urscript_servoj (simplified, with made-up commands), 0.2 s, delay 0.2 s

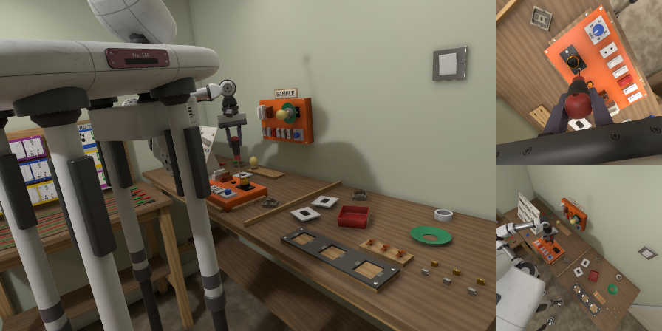R joints -77 111 70 124 62 94 -97, 595 55 232, 0 0 -100, -72 70 0, 31. Torso joints 644. Base. Camera -395 -673 465, 80 54 -26, 53 -84 -13
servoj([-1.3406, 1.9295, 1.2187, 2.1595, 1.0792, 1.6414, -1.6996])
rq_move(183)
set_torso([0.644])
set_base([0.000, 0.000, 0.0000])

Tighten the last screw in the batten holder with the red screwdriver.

servoj([-1.3084, 1.8489, 1.2033, 2.1663, 1.1316, 1.7022, -1.4336])
rq_move(206)
